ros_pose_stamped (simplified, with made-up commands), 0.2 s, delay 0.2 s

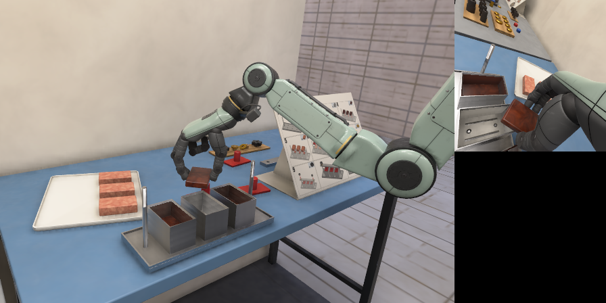R 651 86 124, 2 1 -100, 89 46 3, 47, tips 20 21 149, 31 87 150, 8 87 150, -13 52 67. Base. Camera 223 707 448, 47 -82 -33, -86 -51 6
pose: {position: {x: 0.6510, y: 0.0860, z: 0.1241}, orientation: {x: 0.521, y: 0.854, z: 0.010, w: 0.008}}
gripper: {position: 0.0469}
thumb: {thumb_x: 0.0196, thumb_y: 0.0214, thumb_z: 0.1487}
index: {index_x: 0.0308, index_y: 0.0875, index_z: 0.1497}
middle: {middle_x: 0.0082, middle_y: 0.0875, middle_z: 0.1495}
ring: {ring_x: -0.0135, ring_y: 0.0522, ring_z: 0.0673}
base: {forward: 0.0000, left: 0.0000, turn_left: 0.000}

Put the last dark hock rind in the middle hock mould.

pose: {position: {x: 0.6221, y: 0.1135, z: 0.1229}, orientation: {x: 0.312, y: 0.950, z: 0.011, w: 0.001}}
gripper: {position: 0.0320}
thumb: {thumb_x: 0.0196, thumb_y: 0.0374, thumb_z: 0.1457}
index: {index_x: 0.0304, index_y: 0.0798, index_z: 0.1479}
middle: {middle_x: 0.0079, middle_y: 0.0805, middle_z: 0.1478}
ring: {ring_x: -0.0135, ring_y: 0.0523, ring_z: 0.0674}
base: {forward: -0.0001, left: 0.0000, turn_left: -0.001}
